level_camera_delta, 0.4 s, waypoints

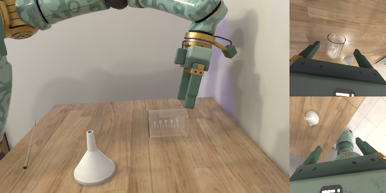R -285 37 342, 0 100 0, -69 0 -73, 110. L 90 185 514, -24 95 -18, -2 -19 -98, 110. Camera 281, -1 32 95, 100 4 0

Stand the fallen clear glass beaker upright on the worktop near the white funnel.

R500500500 L490557498500499500500
